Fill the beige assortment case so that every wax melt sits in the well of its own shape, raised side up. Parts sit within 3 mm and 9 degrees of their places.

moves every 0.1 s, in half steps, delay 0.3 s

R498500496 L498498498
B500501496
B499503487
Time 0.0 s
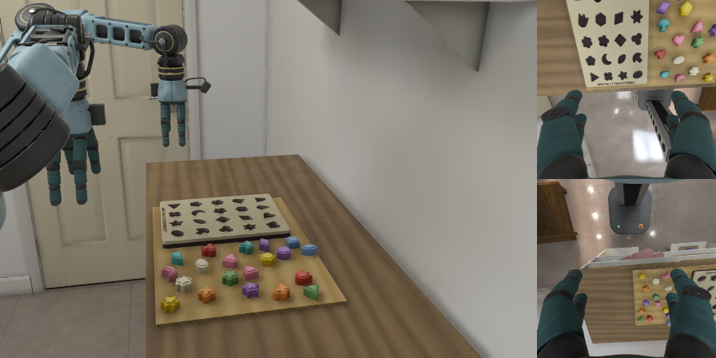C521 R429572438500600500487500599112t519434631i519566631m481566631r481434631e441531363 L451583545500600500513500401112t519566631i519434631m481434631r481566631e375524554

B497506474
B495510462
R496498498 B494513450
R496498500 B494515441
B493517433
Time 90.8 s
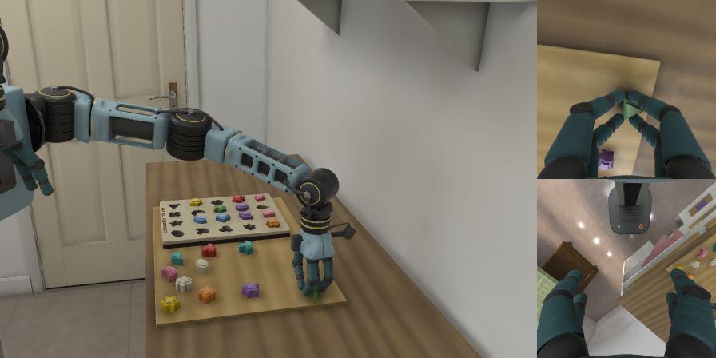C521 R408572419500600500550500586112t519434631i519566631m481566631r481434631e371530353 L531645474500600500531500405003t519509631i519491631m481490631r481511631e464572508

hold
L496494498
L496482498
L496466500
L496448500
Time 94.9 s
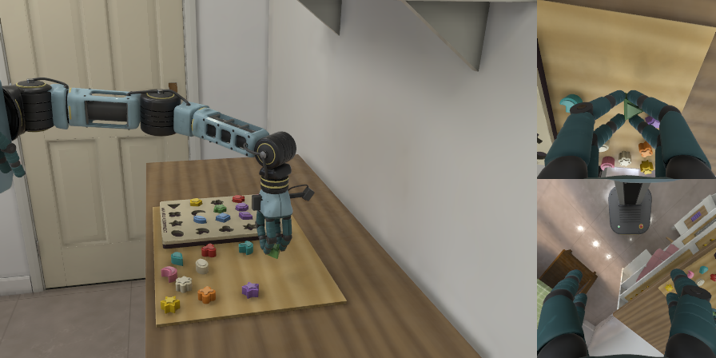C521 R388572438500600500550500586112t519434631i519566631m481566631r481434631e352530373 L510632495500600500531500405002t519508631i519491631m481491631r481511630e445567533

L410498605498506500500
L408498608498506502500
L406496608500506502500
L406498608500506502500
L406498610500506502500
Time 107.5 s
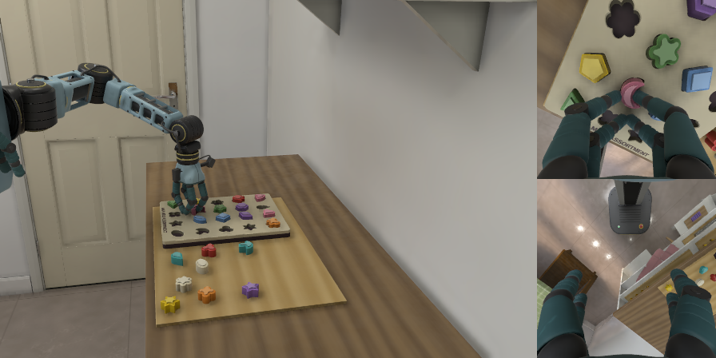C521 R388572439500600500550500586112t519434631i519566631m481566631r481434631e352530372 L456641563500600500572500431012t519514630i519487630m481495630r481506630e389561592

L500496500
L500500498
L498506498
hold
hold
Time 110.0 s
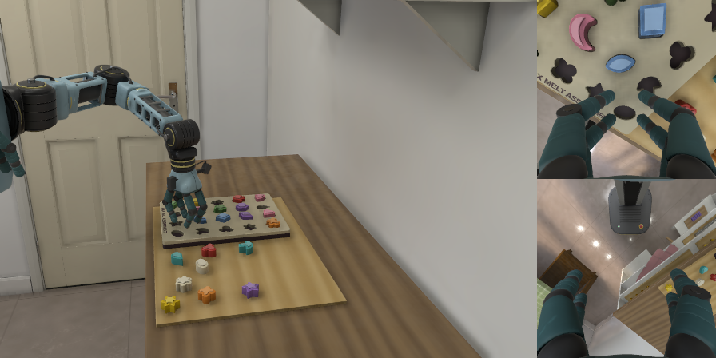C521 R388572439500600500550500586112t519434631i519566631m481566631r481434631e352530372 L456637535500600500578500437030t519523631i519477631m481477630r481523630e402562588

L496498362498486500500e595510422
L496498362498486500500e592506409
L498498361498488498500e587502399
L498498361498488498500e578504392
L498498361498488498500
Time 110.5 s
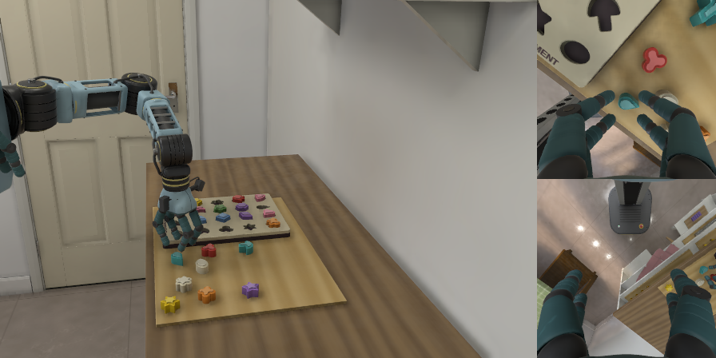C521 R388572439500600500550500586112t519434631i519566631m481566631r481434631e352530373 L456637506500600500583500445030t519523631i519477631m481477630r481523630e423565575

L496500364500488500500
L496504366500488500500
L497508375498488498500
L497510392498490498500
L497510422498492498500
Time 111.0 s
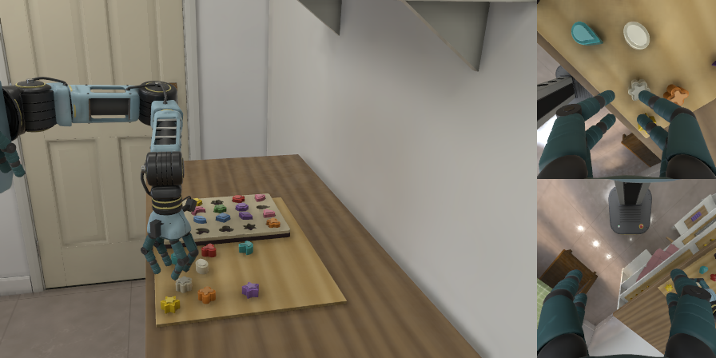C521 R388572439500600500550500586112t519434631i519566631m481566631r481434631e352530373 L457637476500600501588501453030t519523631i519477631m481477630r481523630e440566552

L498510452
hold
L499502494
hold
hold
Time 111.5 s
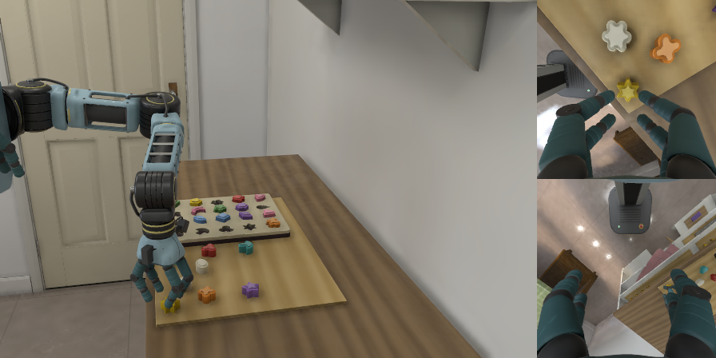C521 R388572438500600500550500586112t519434631i519566631m481566631r481434631e352530373 L456639457500600501591500458030t519523631i519477631m481477630r481523630e445568532

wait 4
L498498502
hold
hold
hold
L498512500
L498524500500502500500
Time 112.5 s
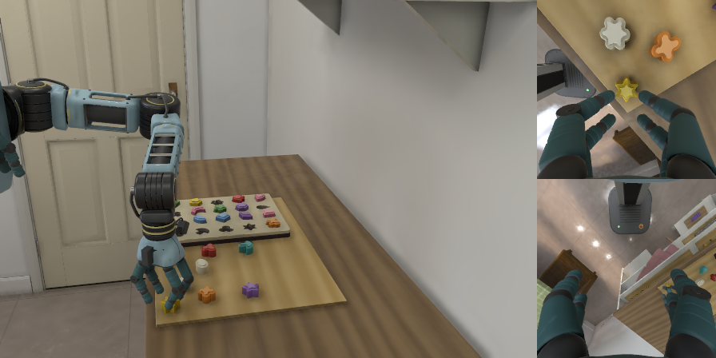C521 R388572438500600500550500586112t519434631i519566631m481566631r481434631e352530373 L456639457500600500591500458030t519523631i519477631m481477630r481523630e445569531

L498530500
L498528500t500495500i500506500m500505500r500495500
Li500503500m500503500r500497500
Lt500496499i500506498m500505499r500495499
Lt500495498i500510497m500509498r500491498
hold
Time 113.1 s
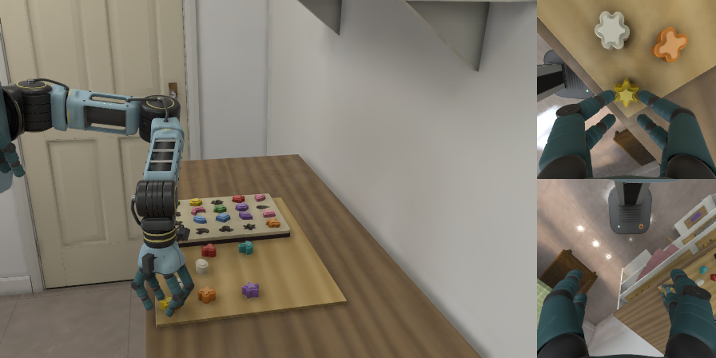C521 R388572438500600500550500586112t519434631i519566631m481566631r481434631e352530373 L457644457500600500590500457029t519523631i519478631m481477630r481523630e445571531

L498498500t500494498i500510497m500507498r500493498
hold
hold
L498484500t500492498i500512497m500504499r500496499
L498468502i500512496
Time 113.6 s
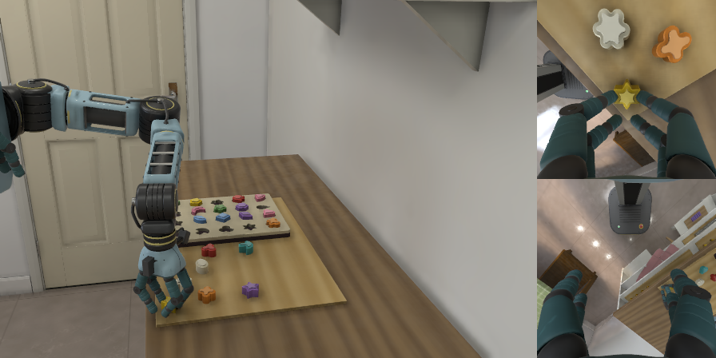C521 R388572438500600500550500586112t519434631i519566631m481566631r481434631e352530373 L457645457500600500590500457023t519520630i519481630m481487629r481513629e445571530

L501452508t500491498i500513496m500504499r500496499
L506444517500496500500t500492498
L517454542500490500500
L532468569500484500500
L546486595500480500500
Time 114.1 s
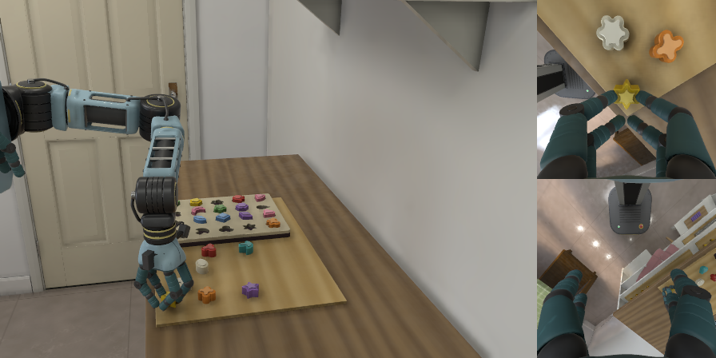C521 R388572438500600500550500586112t519434631i519566631m481566631r481434631e352530373 L457641457500600500590500457022t519519630i519481631m481491627r481509627e445569532

L556494612500476500500e478490583
L561498622500474500500e473488582
L561498626502472500500
L561498626502472500500
L561498626502472500500
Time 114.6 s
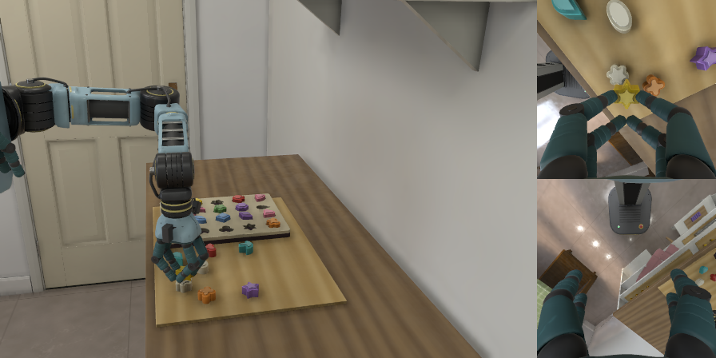C521 R388572438500600500550500586112t519434631i519566631m481566631r481434631e352530373 L464634472500600499595499468022t519519630i519481631m481492627r481508627e442566545

L561498626502472500500
L561500626502472500500
L561498626502472500500
L561498626502474500500
L561498626502474500500
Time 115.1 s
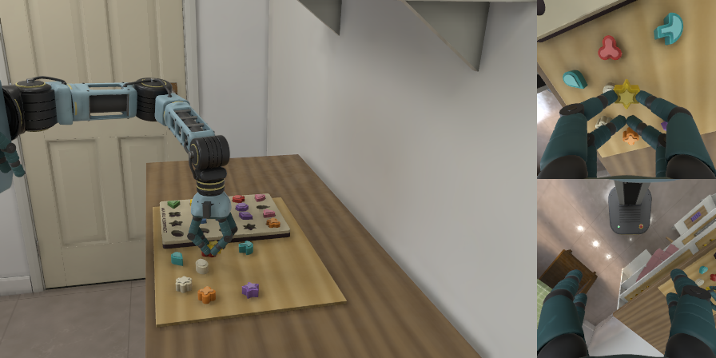C521 R388572439500600500550500586112t519434631i519566631m481566631r481434631e352530372 L478634499500600500599500488022t519519630i519481631m481492627r481508627e435565561

L559502622500474498500
L551504609500476498500
L540508586502480498500
L525512555
L514514531502494498500
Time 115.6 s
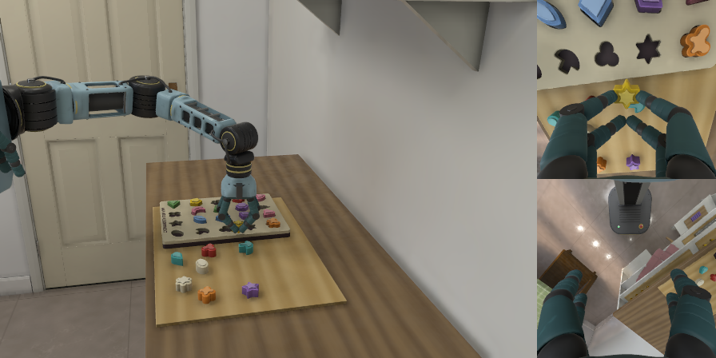C521 R388572439500600500550500586112t519434631i519566631m481566631r481434631e352530372 L492635526499600500600501508022t519519630i519481631m481492627r481508627e429565568

L505512511
L500510502
hold
hold
hold
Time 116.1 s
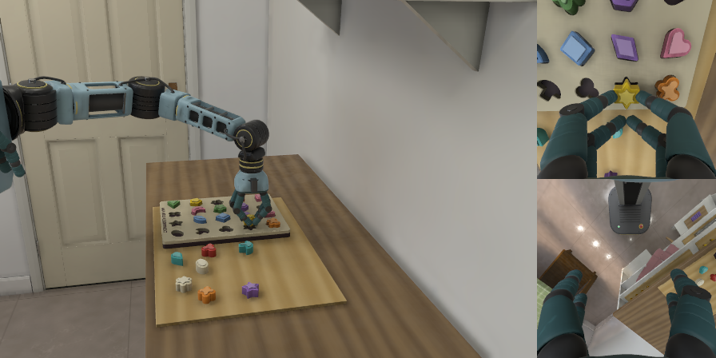C521 R388572439500600500550500586112t519434631i519566631m481566631r481434631e352530372 L498637539500600500599500517022t519519630i519481631m481492627r481508627e429566569

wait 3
L496496498
hold
hold
L496498498
hold
hold
L498500498
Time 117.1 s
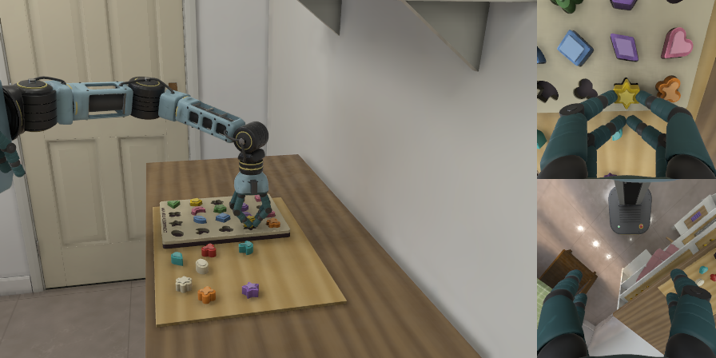C521 R388572439500600500550500586112t519434631i519566631m481566631r481434631e352530372 L498638539500600500598500517022t519519630i519481631m481492627r481508627e429566569

L498502498500498500500
L498504498
L498508498
L498510498
L496510498
L496508498
hold
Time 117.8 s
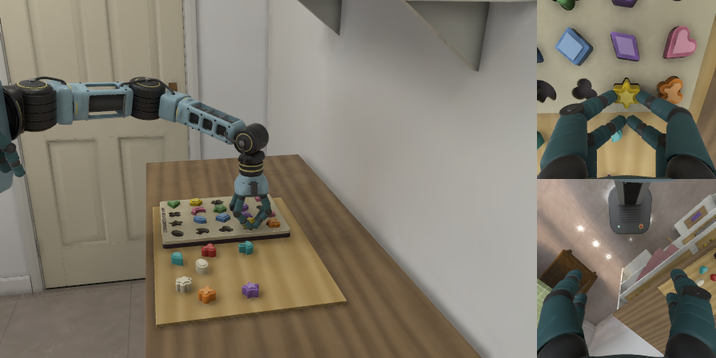C521 R388572439500600500550500586112t519434631i519566631m481566631r481434631e352530372 L498640538500600500598500518022t519519630i519481631m481492627r481508627e429566568

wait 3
L498498500t500496499i500507498
L498500500t500501500i500499500
Lt500502500i500498500m500498500r500502500
L496498498t500503500i500497500m500497500r500503500
L496488498
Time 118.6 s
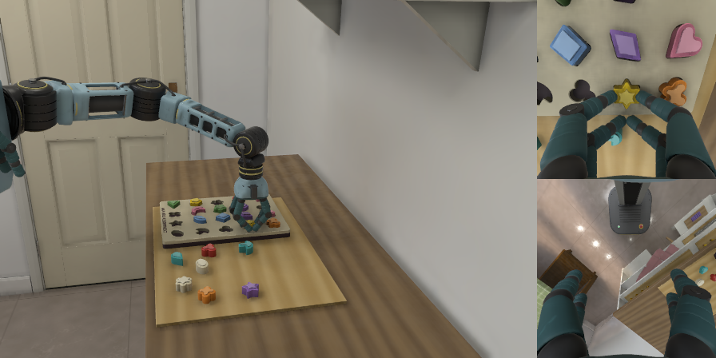C521 R388572439500600500550500586112t519434631i519566631m481566631r481434631e352530372 L498641538500600500598500518022t519519631i519481631m481492627r481508627e429567568

L496480498
L497472488500502500500t500499500i500499500m500493502r500507502
L495474474500504500500t500499500m500491503r500509503
L493482442500506500500t500500501m500490503r500510503e518494480
L488496415500510500500t500506500i500495500m500488502r500512502e524498469
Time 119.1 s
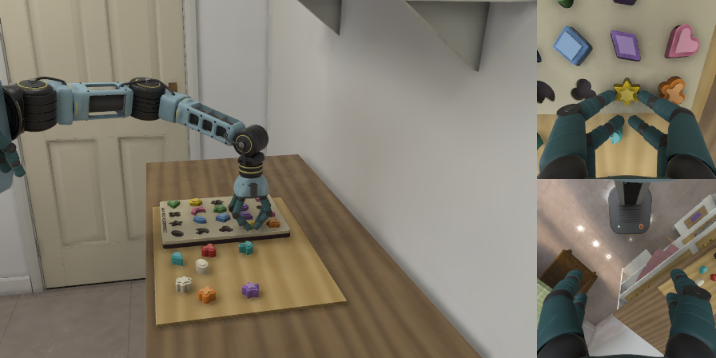C521 R388572439500600500550500586112t519434631i519566631m481566631r481434631e352530372 L498640538500600500598500518028t519522631i519478631m481489627r481510627e429566568

L486504399500510500500t500507500i500494500m500490501r500511501e533500458
L486510399500510500500i500495500m500492501r500508501
L489510421500508500500
L492508451500506500500
L493504477
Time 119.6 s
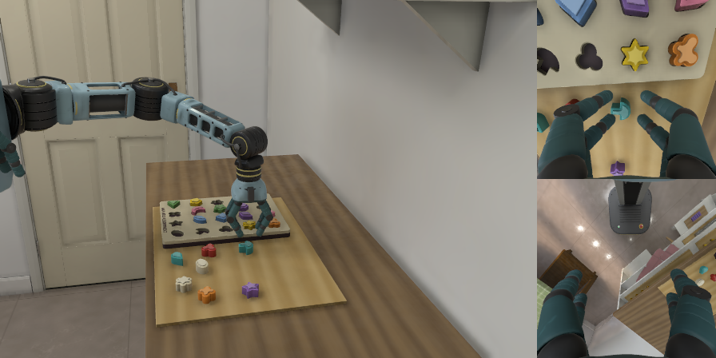C521 R388572438500600500550500586112t519434631i519566631m481566631r481434631e352530372 L497638524500600500599500512037t519527631i519474631m481475630r481525630e432566565

hold
hold
L498498498
hold
hold
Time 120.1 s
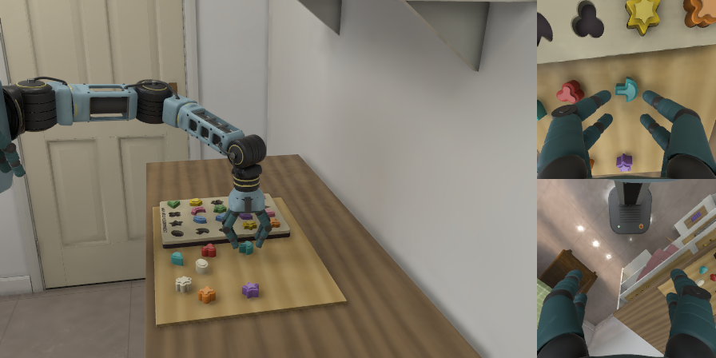C521 R388572439500600500550500586112t519434631i519566631m481566631r481434631e352530373 L496639515500600500600500509040t519528631i519472631m481472631r481527631e435566560

L498512498
L498524500
L496530500
L496526500t500494500i500506500m500506500r500494500
Lt500498500i500502500m500502500r500498500
Lt500496499i500507498m500507498r500492498
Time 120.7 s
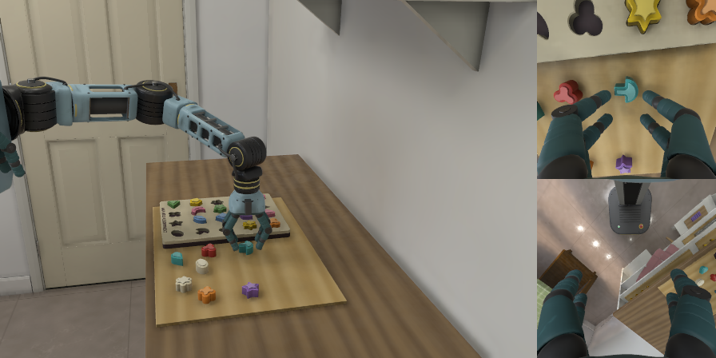C521 R388572439500600500550500586112t519434631i519566631m481566631r481434631e352530372 L496641515500600500600500509040t519528631i519472631m481472631r481528631e436567559

Lt500495500i500505500m500505500r500495500
Lt500496500
Lt500501501i500499501m500503501r500497501
Lt500499500i500501500r500499500
Lt500496499i500506498m500504499r500496499
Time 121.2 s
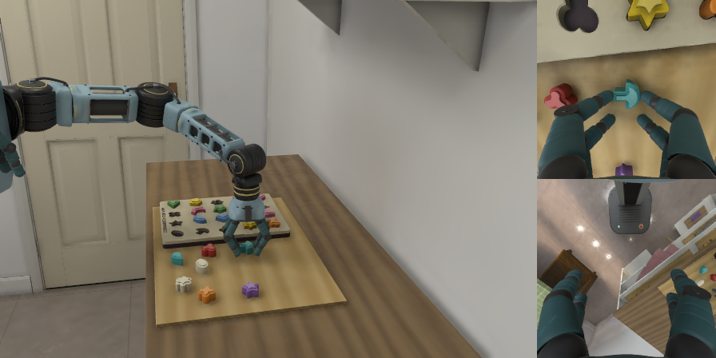C521 R388572439500600500550500586112t519434631i519566631m481566631r481434631e352530372 L496645515500600500600500509033t519525631i519476630m481478630r481522630e436568559

Lt500492498i500512497m500508497r500491497
Li500511497m500508497r500492497
Lt500492498i500512497m500507498r500493498
L498490498t500491497i500514496m500506498r500494498
L498476498t500490498
L496458500500498500500i500515496m500504499
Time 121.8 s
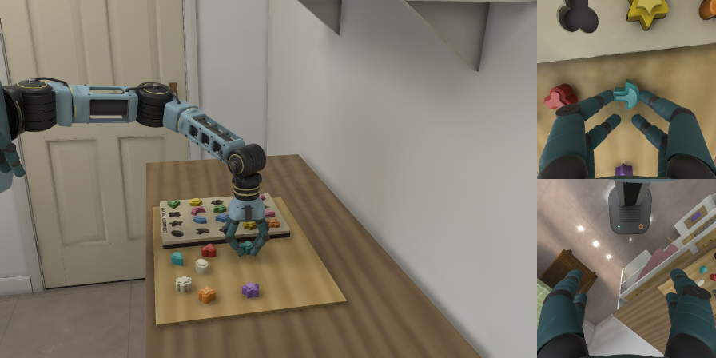C521 R388572439500600500550500586112t519434631i519566631m481566631r481434631e352530372 L496645515500600500600500509031t519523631i519477631m481486629r481514629e436568559

L492444503500494500500m500502499
L483446510500484500500
L470460518500472500500
L455478530500456500500
L444490539500444500500
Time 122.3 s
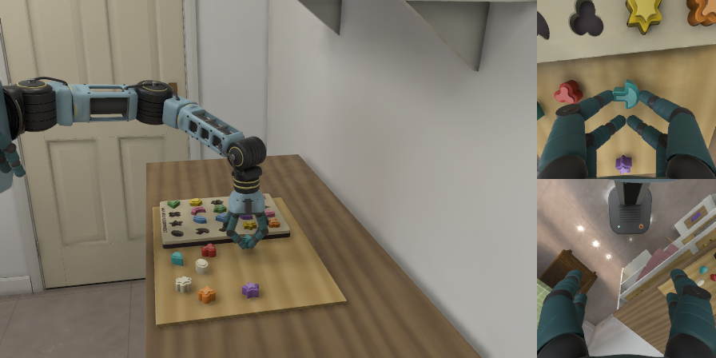C521 R388572439500600500550500586112t519434631i519566631m481566631r481434631e352530372 L495639515500600500599500510030t519523631i519477631m481492627r481508627e435566560

L437496546500436500500
L433498548500432502500
L433498548500430502500
L433500548500430502500
L437504546500436502500
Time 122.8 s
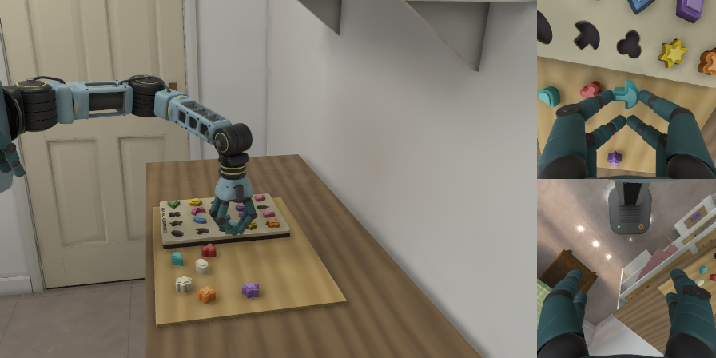C521 R388572439500600500550500586112t519434631i519566631m481566631r481434631e352530372 L487634522501600500591499541030t519523631i519477631m481492627r481508627e428565570

L444508541500446502500
L459512529500462502500
L474514517500476500500
L487514508
L494512503
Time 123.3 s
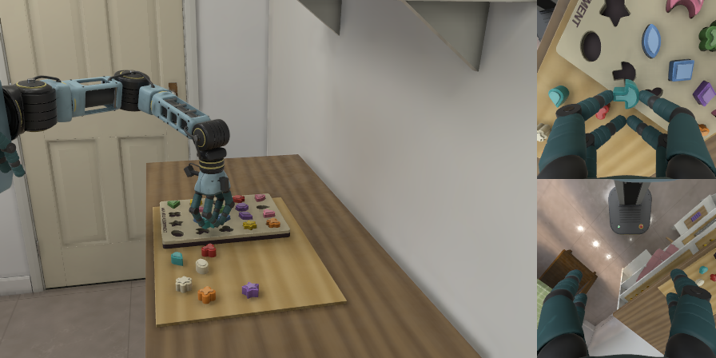C521 R388572439500600500550500586112t519434631i519566631m481566631r481434631e352530372 L474635532500600500561500579030t519523631i519477631m481492627r481508627e417563580

L496508500
hold
hold
hold
hold
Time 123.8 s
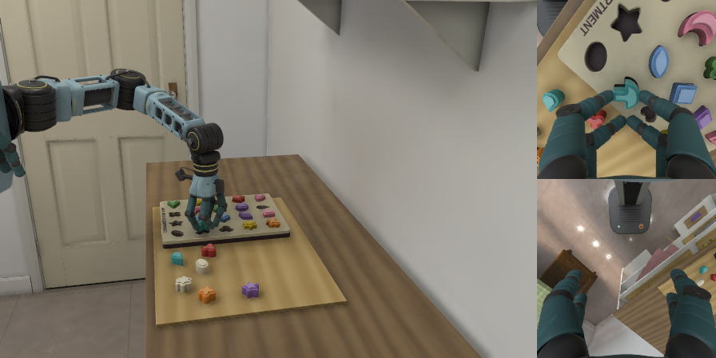C521 R388572439500600500550500586112t519434631i519566631m481566631r481434631e352530372 L471638534500600500552500585030t519523631i519477631m481492627r481508627e414563582

L498502500500498500500
L500504500
L498508500
L498508500500498500500
L498510500
L498510498
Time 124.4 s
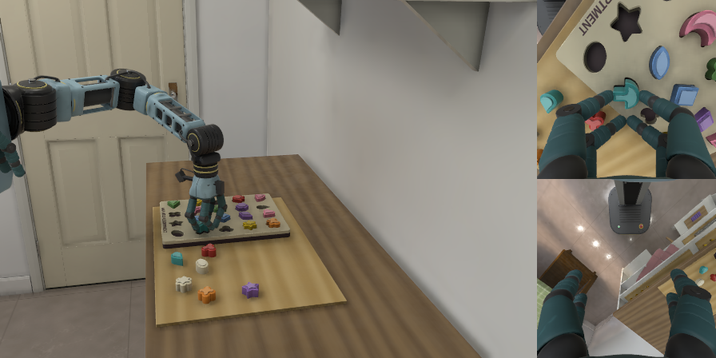C521 R388572439500600500550500586112t519434631i519566631m481566631r481434631e352530372 L471639534500600500552500586030t519523631i519477631m481492627r481508627e414563582

hold
hold
hold
hold
L496500500t500495499i500508498
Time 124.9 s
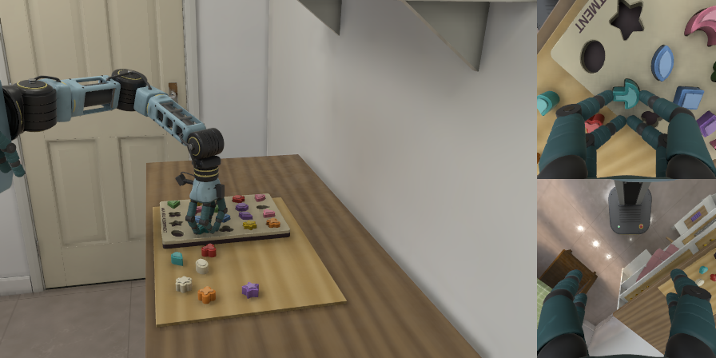C521 R388572439500600500550500586112t519434631i519566631m481566631r481434631e352530372 L471641534500600500551500586030t519523631i519477631m481492627r481508627e415564582

Lt500499500i500499500
L498500500t500502500i500498500m500498500r500502500
Lt500504500i500496500m500495501r500505501
L498490498t500507500i500495500m500487502r500513502
L498480496m500485503r500514503
L499472488500502500500t500501500i500499500m500487503r500513503
L499472476i500502500m500491502r500509502
L504480447500506500500m500494501r500506501
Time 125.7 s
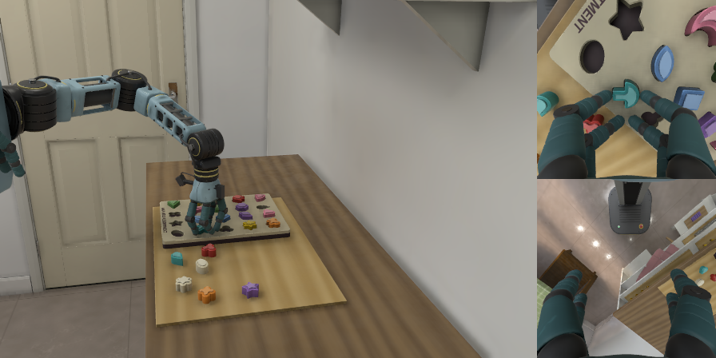C521 R388572439500600500550500586112t519434631i519566631m481566631r481434631e352530372 L471641534500600500551500586038t519527631i519473631m481488628r481512628e415564582

L506490419500510500500t500496500i500505500m500499501r500501501
L511496392500514500500t500496499i500505499m500505500r500494499
L513498376500514500500t500497500i500503500m500502501r500498501e576506430
L514498367500516500500t500496499i500506498m500505499r500495499e577504418
L512498366500516498500t500499500i500501500m500498500r500502500e574500411
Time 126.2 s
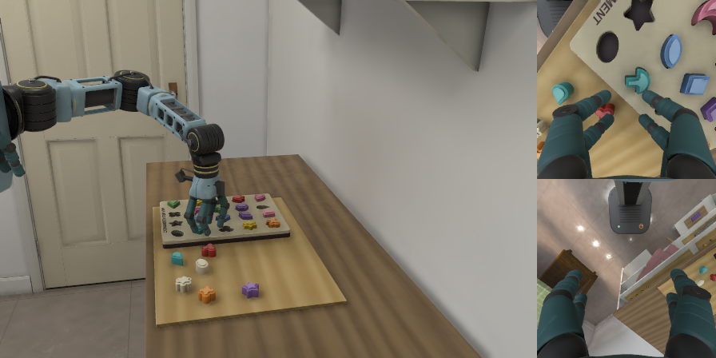C521 R388572439500600500550500586112t519434631i519566631m481566631r481434631e352530372 L472637527500600500554500584039t519527631i519473631m481474630r481526631e419564579

L512498366500516498500e567504403
L512498366498516498500
L512500364498516500500i500498500
L510504368498516500500i500499500
L510508378498514498500
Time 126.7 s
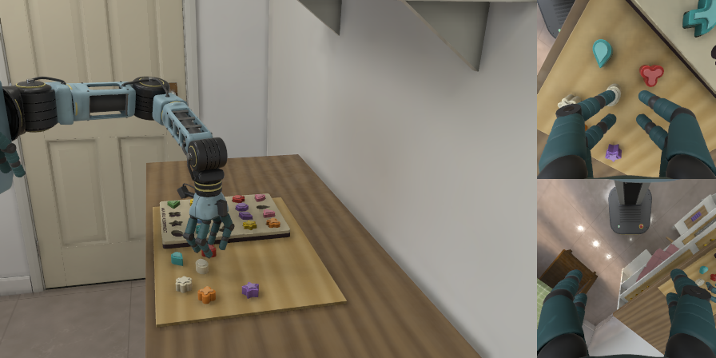C521 R388572438500600500550500586112t519434631i519566631m481566631r481434631e352530373 L475637499500600501563499578030t519523631i519478631m481477631r481523631e434565562

L510510394498512498500
L505510425500508498500
L503508453500506498500
L500506480
hold
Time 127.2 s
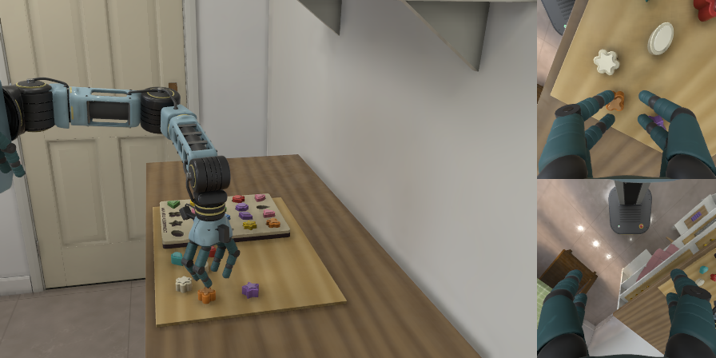C521 R388572438500600500550500586112t519434631i519566631m481566631r481434631e352530373 L478638472499600500571500570031t519523631i519476631m481476631r481524631e444567539

hold
L498498500
hold
hold
L498512500
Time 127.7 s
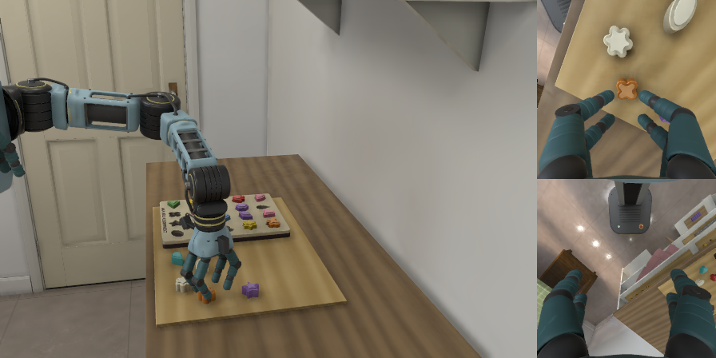C521 R388572439500600500550500586112t519434631i519566631m481566631r481434631e352530373 L479640466500600500573500568031t519523631i519476631m481476631r481524631e445569533

L498524500
L498530500
L498526500t500494500i500505500m500505500r500495500
Lt500496500i500503500m500504500r500496500
Lt500496499i500506499m500506499r500494499
Lt500496498i500509498m500508498r500492498
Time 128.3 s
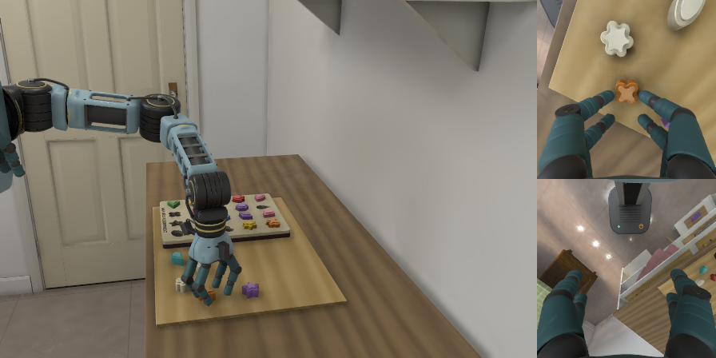C521 R388572438500600500550500586112t519434631i519566631m481566631r481434631e352530373 L479643466500600500573500568031t519523631i519476631m481476631r481524631e445570532

Lt500498499i500505499m500503499r500496499
Lt500497500i500505499m500502500
hold
hold
Lt500497499
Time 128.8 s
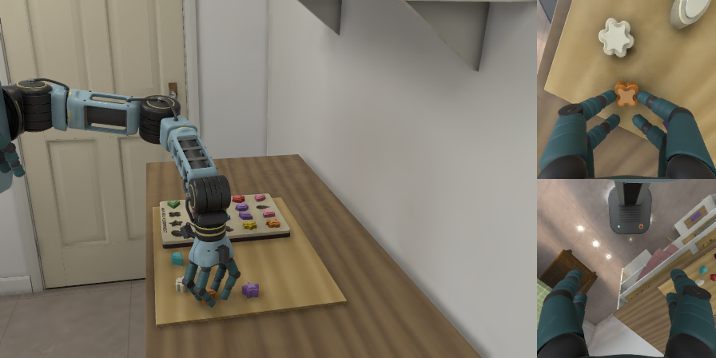C521 R388572438500600500550500586112t519434631i519566631m481566631r481434631e352530373 L479645466500600500573500568024t519520631i519480631m481483630r481516630e444571532

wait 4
L498500502t500496499i500506498m500501499r500499500
hold
Lm500502499
Lr500499500
hold
hold
L498486500t500495499i500508498m500502500r500498499
L496470502i500509498r500497499
L495452507t500494499i500510498m500503500
L490444517500502500500t500494498i500510497m500503499r500497499
L483452540500506500500
L476468567500510500500t500493498i500511497m500502499
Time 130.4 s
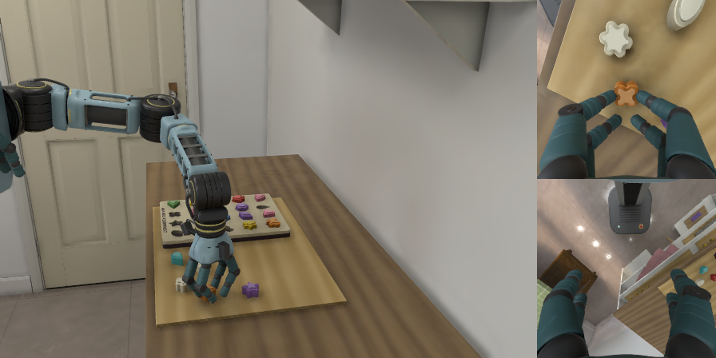C521 R388572438500600500550500586112t519434631i519566631m481566631r481434631e352530373 L479642466500600500573500568024t519519631i519480631m481486629r481513629e444570532

L465484593500514500500i500512496m500503499r500497499
L459494612500516502500t500492498i500513496m500503499r500496499
L456498622500518502500t500491497i500514495m500504499
L454500624500520502500
L452498625500520500500
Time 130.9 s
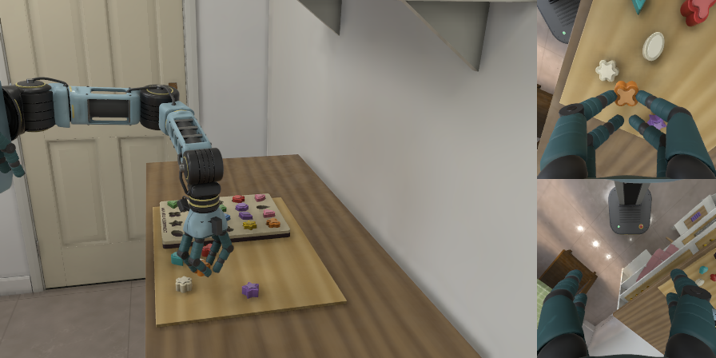C521 R388572438500600500550500586112t519434631i519566631m481566631r481434631e352530373 L475634479501600500577500564023t519519631i519480631m481490628r481510628e442566545

L452498625502520502500
L452500625502520502500
L453500626502520502500
L453500626502520502500
L453498626502518500500
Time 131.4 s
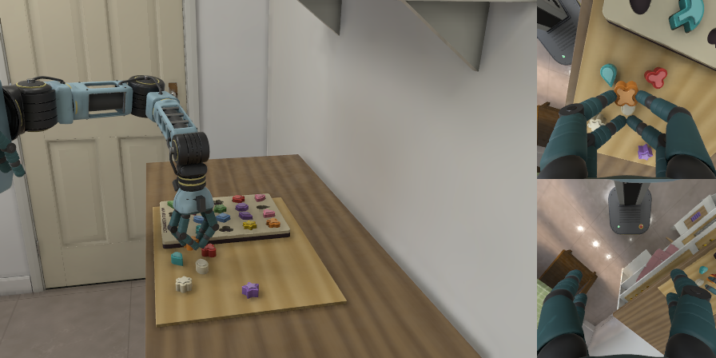C521 R388572439500600500550500586112t519434631i519566631m481566631r481434631e352530372 L466634505501600499585500552022t519519631i519480631m481493627r481508627e429565569

Re500500498 L452500625502518500500e390492561
L452500625500520502500e387496552
L452500625500520502500
L454502620502518502500
L460504605502516500500
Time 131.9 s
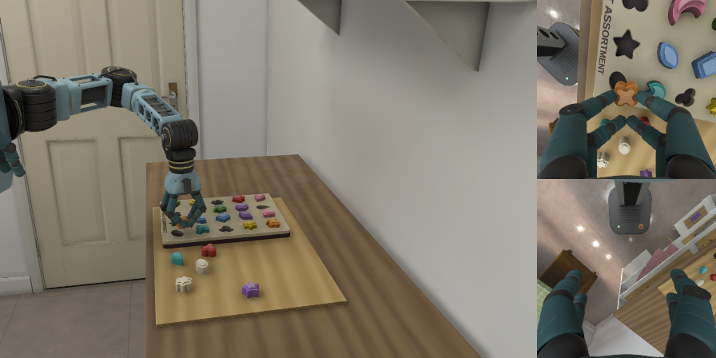C521 R388572439500600500550500586112t519434631i519566631m481566631r481434631e352530372 L456634532501600500592499540022t519519631i519480631m481493627r481508627e407562586

L468508584502514500500
L479512557
L486514532
L493514513
L496510502
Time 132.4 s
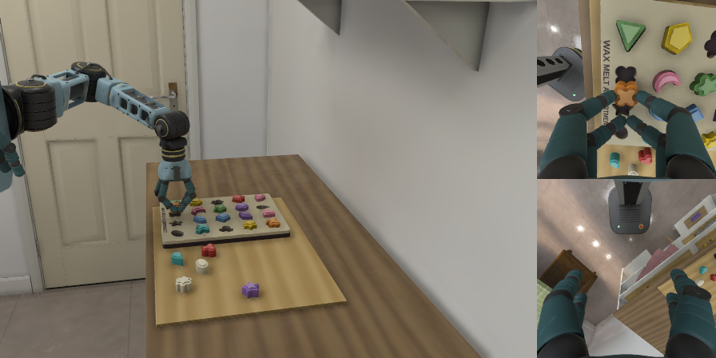C521 R388572439500600500550500586112t519434631i519566631m481566631r481434631e352530372 L448636555500600499596500528022t519519631i519480631m481493627r481508627e385561593

hold
hold
hold
hold
L498502498
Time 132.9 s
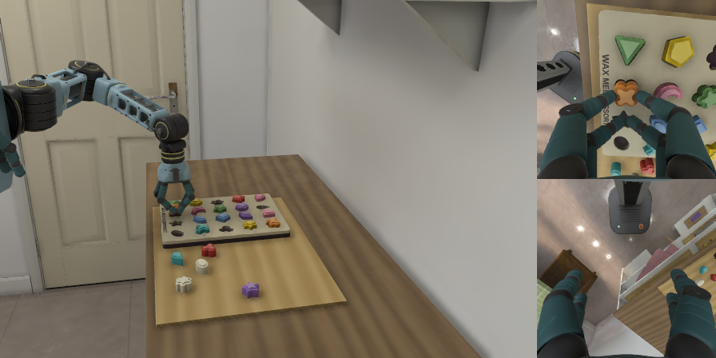C521 R388572439500600500550500586112t519434631i519566631m481566631r481434631e352530372 L447638558500600500596500527022t519519631i519480631m481493627r481508627e383560593

L498506498
L498508500
L498510500
L496512500
L496512498
hold
Lt500495499i500511497m500496501r500503501
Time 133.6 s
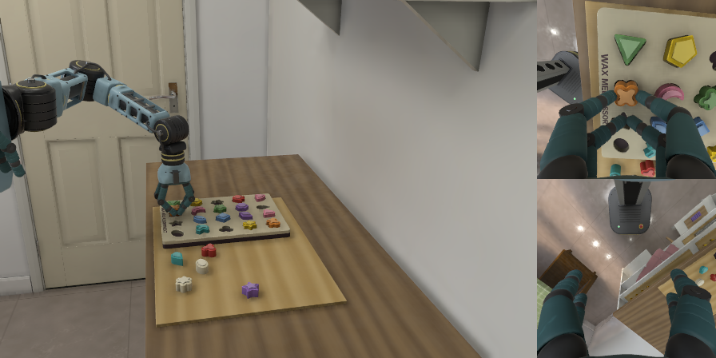C521 R388572439500600500550500586112t519434631i519566631m481566631r481434631e352530372 L447640557500600500596500527022t519519631i519480631m481493627r481508627e384560593

L498500500t500498500i500507498m500493502r500507502
hold
Lt500496499
Lr500502501
Lt500498499i500503499m500500501r500499500
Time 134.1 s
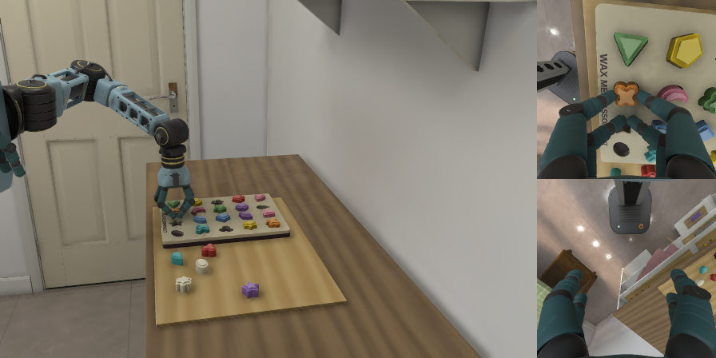C521 R388572439500600500550500586112t519434631i519566631m481566631r481434631e352530372 L447641557500600500596500527023t519519631i519480631m481490628r481510628e384560593

Lt500501500i500501500m500501500
L498500498t500502500i500498500m500499500r500501500
Lt500504500i500496500m500497499r500503500
L498496498t500503500e500508500
L498486500m500498500
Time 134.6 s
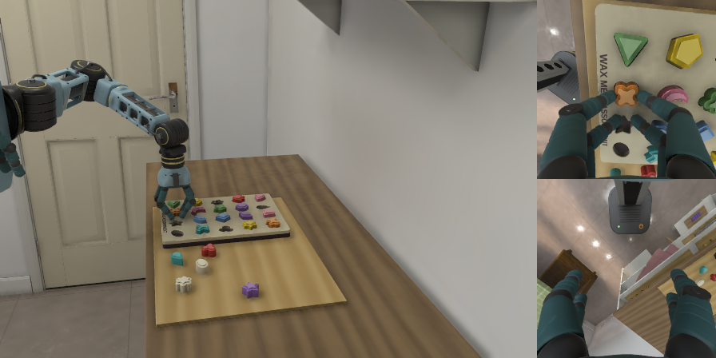C521 R388572439500600500550500586112t519434631i519566631m481566631r481434631e352530372 L447641558500600500596500527025t519521631i519480631m481486629r481513629e384560593

L497476494i500499500m500497501r500503500
L498472486i500501500m500496502r500504501
L503476461498500500500i500501500m500495502r500505501
L508484435496500498500t500499500m500495501r500505501
L513492408492500499500t499500500m500496501r500504501
